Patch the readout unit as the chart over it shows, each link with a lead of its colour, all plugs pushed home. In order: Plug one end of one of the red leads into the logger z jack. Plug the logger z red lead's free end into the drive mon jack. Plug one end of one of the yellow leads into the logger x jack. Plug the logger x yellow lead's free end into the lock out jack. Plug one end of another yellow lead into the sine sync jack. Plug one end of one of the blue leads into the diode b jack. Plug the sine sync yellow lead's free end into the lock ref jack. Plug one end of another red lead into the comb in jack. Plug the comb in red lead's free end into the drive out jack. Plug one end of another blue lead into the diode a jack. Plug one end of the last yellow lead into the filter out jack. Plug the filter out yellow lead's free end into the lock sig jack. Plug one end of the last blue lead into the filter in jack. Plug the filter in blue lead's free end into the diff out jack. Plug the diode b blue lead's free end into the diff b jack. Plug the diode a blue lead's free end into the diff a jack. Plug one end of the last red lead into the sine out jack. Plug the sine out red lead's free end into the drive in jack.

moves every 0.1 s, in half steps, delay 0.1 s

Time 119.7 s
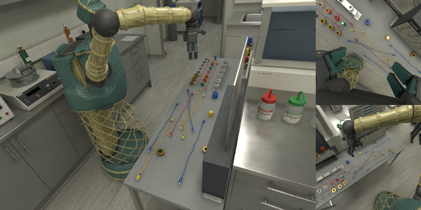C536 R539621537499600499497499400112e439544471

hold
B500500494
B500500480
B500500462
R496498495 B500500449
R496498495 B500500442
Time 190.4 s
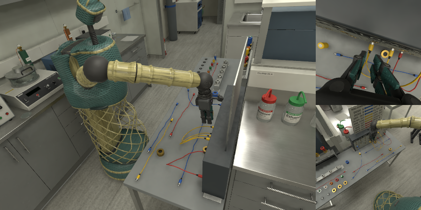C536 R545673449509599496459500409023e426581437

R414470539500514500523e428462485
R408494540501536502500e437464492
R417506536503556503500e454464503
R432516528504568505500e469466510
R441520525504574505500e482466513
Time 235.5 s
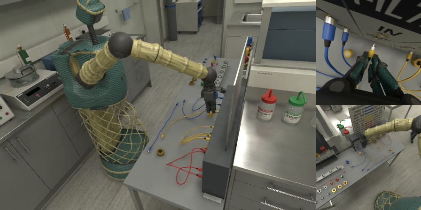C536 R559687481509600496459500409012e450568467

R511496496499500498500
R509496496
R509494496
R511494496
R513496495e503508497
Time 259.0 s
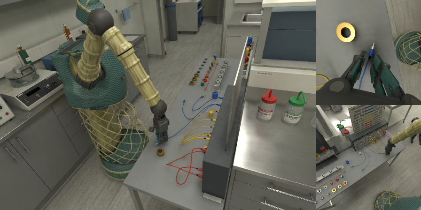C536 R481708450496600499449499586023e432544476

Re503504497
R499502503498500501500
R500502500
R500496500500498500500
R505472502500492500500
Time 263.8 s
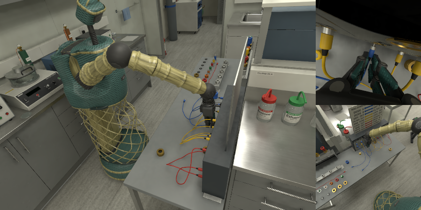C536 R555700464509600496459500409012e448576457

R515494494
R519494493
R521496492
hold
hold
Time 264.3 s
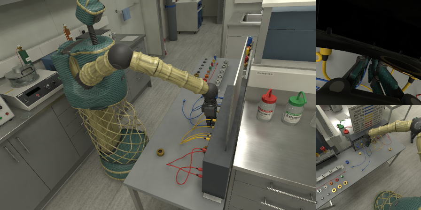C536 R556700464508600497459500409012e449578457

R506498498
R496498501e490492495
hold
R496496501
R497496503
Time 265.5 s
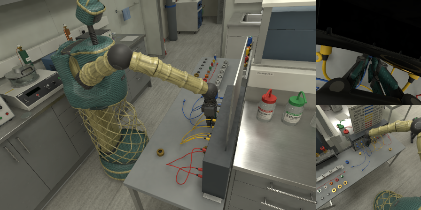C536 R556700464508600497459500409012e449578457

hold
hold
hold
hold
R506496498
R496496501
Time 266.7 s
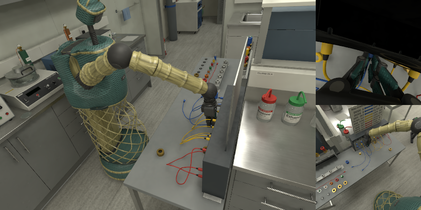C536 R556699464509599496459500409012e448577457

hold
R500498500
R500494500
R496470501
R491440505e475472497
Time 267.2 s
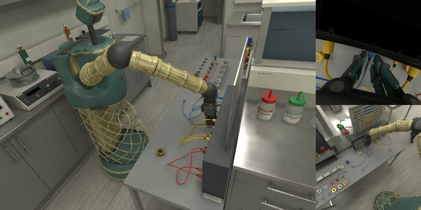C536 R556699464509599496459500409023e448577457

R488416507e464460497
R486404508e460454501
R480404510e456452502
R470408516e451450502
R445434530500496500500e444450500
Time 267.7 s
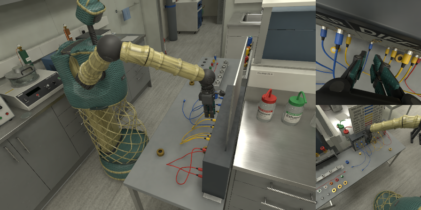C536 R553677465510599496459500409023e439566457

R425460550501488502524e438452496
R429488577501464502500e453472490
R444504599499442503500e474492488
R460516607500430504500
R471518610500424504500
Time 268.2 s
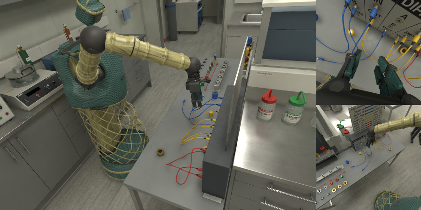C536 R536668481510599498482500402047e426556456

R475520608500422504500
R476520606500424504500e528524496
R476524606500424504500e533528498
R475530608500424504500e541526508
R474540611499424503500e550528517
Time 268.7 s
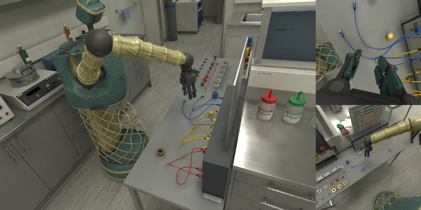C536 R529673510506600503552499414047e431560456

R476548610499428503500e557528525
R478558598499436503500e558532529
R482564582500448500500e556532530
R489560549500468500500e541528518
R495546521e527522509
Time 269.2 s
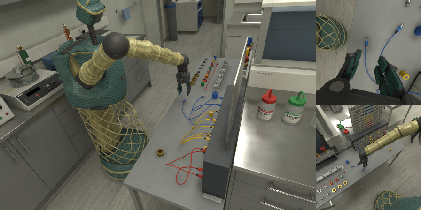C536 R523687537501600503592500461047e446568463

R500526504502498499500
hold
hold
R498498501
R498504501500500500476
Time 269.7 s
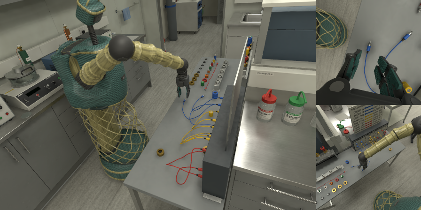C536 R523694540501600504594500467047e450571464

R497522499500498500500
R496544500500496500500
R496556501500496500500
R498560501500496500500e526528505
R498550501e520526503
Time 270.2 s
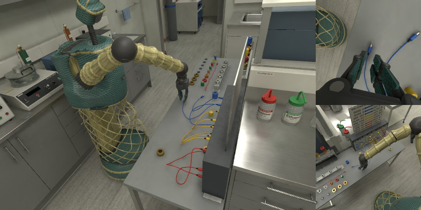C536 R522702540501600504595500469023e453574465

R498538501e517520504
R500526500e510510505
R500516500500500500477e508508503
R500508500e504506500
R500506500e503504501
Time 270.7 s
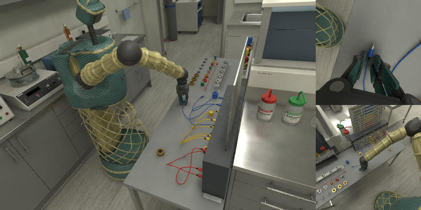C536 R522711540501600504595500470022e457578466

Re500500500
R500500500
R500476496500504500500
R501444491500510500500e472474487
R501416485500514500500e458462480
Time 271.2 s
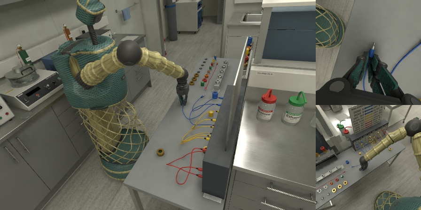C536 R522710540501600504595500469012e456577466

R504406477500520500500e452456480
R510408458500534500500e443456475
R514418435503548501500
R515436411502560499500
R519452394502568499500
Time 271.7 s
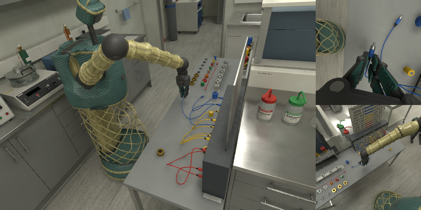C536 R524686530503600504583500444012e442567460

R522462391502572499500e448478475
R524464390501574497500e453480479
R522464389501576497500e457476489
R522464389499574498500e464476497
R523470393499572498500e475480501
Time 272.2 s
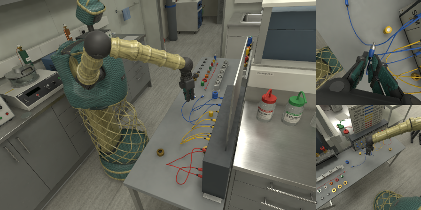C536 R529675499507600503529501404012e428560453

R528480395499572498500e488484507
R536506403497564499500e511496511
R543532417497554499500e533512513
R548560445497536499500e550528513
R546576469497518499500e557538510
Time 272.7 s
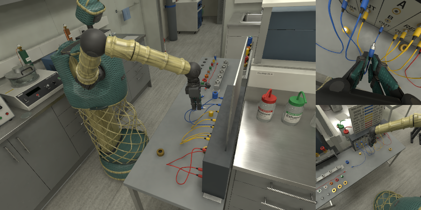C536 R537674472509600498468501405012e427559454

R539564483497508499500e550536507
R532540490
R518518495
R504506500
hold
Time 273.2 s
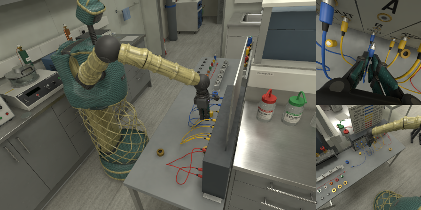C536 R547687466509600496459500409012e438567455

hold
hold
hold
R516496498
R530496495
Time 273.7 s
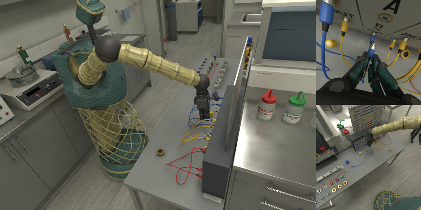C536 R547687467509600496459500409012e438567456

R532498494
R525500493
R517498494
R511498496
R509496496
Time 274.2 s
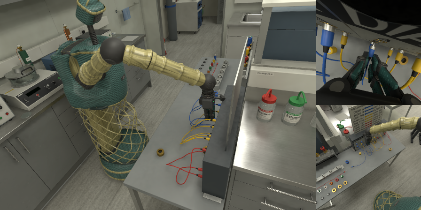C536 R554687464509600496459500409012e443570457

R509494496
R511494496499500498500
R515494494
R519494493
R522496491
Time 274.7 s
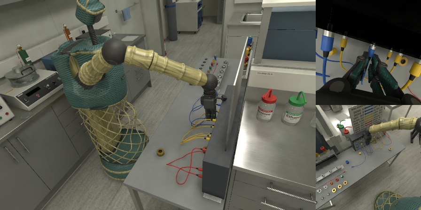C536 R555686464507600497459500409012e444572457

hold
hold
hold
R506498498
R498498501
R496498501
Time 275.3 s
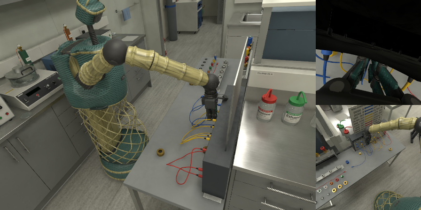C536 R556686463508600497459500409012e445572457

Re493500494
hold
hold
R501496502500500500511
hold
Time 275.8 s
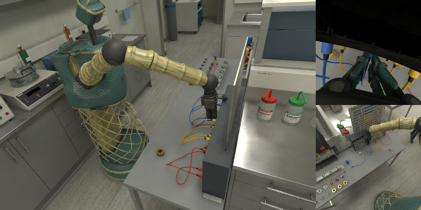C536 R556686464509600496459500409012e444572457

hold
R500494500
R496472501
R489446504
R478424510
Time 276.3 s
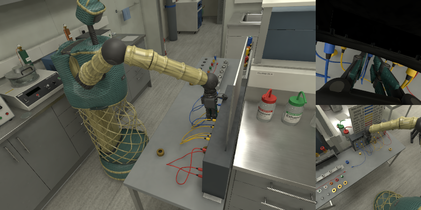C536 R556684463509600496459500409023e443571457

R466420517e454456498
R447440529500498500500e444456494
R433466543501494502524e445456495
R444484571501482502500e465468505
R469492598501466502500e492482512
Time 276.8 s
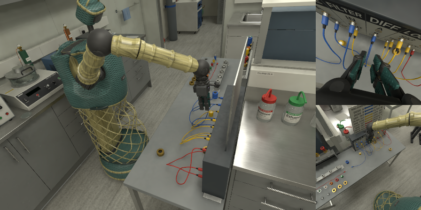C536 R545667470510599496461500408023e430559457

R497498615500456504500e521498520
R514498621500450504500e538506526
R522500620501448504500e547512529
R524500617501448504500e550516530
R524506619501448502500e554520535
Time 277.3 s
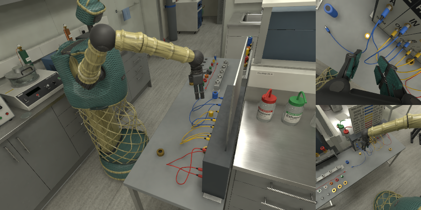C536 R544666499508600499500499400047e435557463

R524514617501450502500e557524538
R523526615499450503500e563528542
R523540611499454503500e565534546
R522558603501460502500e565540546
R518568592501464502500e562544545
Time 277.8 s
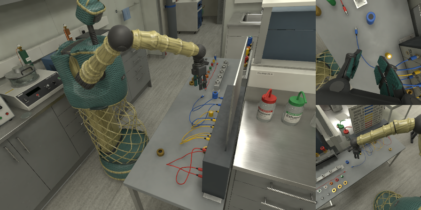C536 R550672531504600502545500411047e452564474

R516574580500468500500e559544542
R514572563500476500500e550544536
R508562538500486500500e536536522
R503548514e520524507
R500524500
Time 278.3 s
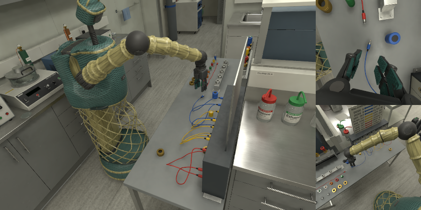C536 R554690550502600502567500426047e467575485

R499508498
hold
hold
R496522501500498500476
R494544502
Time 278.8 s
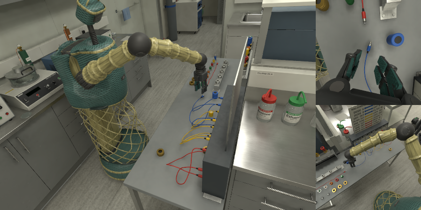C536 R554694550502600503567500426047e468577485

R495558504
R497558503e517528504
R496552501e516528502
R500540500e511520502
R500526500e508512503
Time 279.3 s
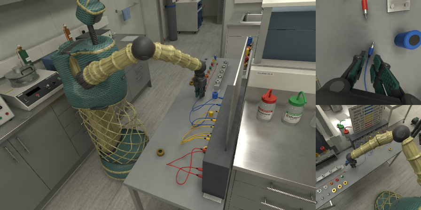C536 R553707551502600503568500426023e472583487

R498518501499500498477e505508502
hold
hold
hold
R502498499
